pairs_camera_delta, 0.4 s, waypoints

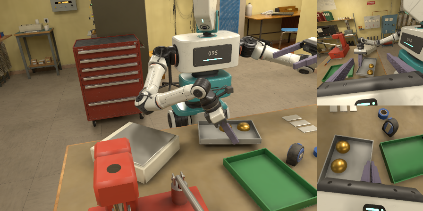R 300 136 1011, 56 77 30, -9 42 -90, 4. L 514 -185 1036, -93 36 1, -17 -46 87, 128. Camera 1475, -7 -90 -42

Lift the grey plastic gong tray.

R: position x=-19 y=-35 z=-66 rotation rx=+0.7 ry=+5.3 rz=+2.4 grip=-4 | L: position x=+0 y=+0 z=+0
